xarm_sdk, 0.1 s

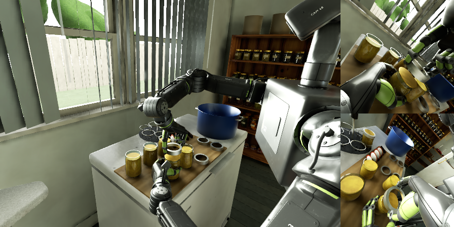R 416 -78 148, -1 0 -100, -56 -83 0, 65, tips 15 8 124, 23 88 125, 6 88 125, -10 43 56, -22 42 51. L 414 -76 65, -44 -87 -20, -89 45 0, 59, tips 15 -10 124, 21 -84 125, 4 -85 125, -12 -85 122, -27 -81 109. Base. Camera 309 562 527, 18 -92 -34, -98 -20 4
right.set_servo_cartesian([416.0, -77.9, 148.3, 179.7, 0.6, -33.7])
right.set_gripper_position(576)
right.move_thumb(15.1, 7.7, 124.4)
right.move_index(23.4, 87.9, 125.4)
right.move_middle(5.9, 87.7, 125.4)
right.move_ring(-10.0, 42.9, 55.8)
right.move_little(-21.8, 42.1, 51.0)
left.set_servo_cartesian([414.5, -75.8, 64.8, -179.5, -78.3, -117.2])
left.set_gripper_position(525)
left.move_thumb(15.1, -9.9, 124.2)
left.move_index(21.2, -83.6, 125.2)
left.move_middle(3.8, -84.9, 125.1)
left.move_ring(-12.2, -85.4, 121.6)
left.move_little(-27.3, -81.3, 108.7)
base.move(0.0, 0.0, 0.0)

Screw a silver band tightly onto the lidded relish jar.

right.set_servo_cartesian([416.3, -76.9, 145.3, 179.7, 0.5, -33.7])
right.set_gripper_position(443)
right.move_thumb(16.4, 35.6, 120.4)
right.move_index(22.0, 73.0, 124.5)
right.move_middle(6.0, 75.3, 124.1)
right.move_ring(-9.9, 42.5, 55.8)
right.move_little(-21.4, 41.9, 51.2)
left.set_servo_cartesian([414.7, -75.2, 64.6, -180.0, -78.3, -116.7])
left.set_gripper_position(393)
left.move_thumb(14.6, -47.0, 115.4)
left.move_index(20.4, -63.7, 122.3)
left.move_middle(4.0, -72.5, 123.0)
left.move_ring(-12.4, -79.7, 121.3)
left.move_little(-27.2, -79.6, 109.0)
base.move(0.0, -0.1, 0.0)
